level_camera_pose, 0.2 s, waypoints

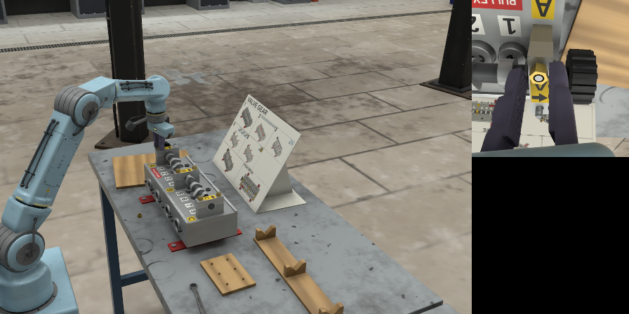R -256 740 1623, -1 100 -1, -66 0 75, 20. Base. Camera 922, 1 43 90, 100 -1 0
R436685656499600499434500575020 B500500500

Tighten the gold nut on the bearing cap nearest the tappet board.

R435685654500600499400500497020 B500499500
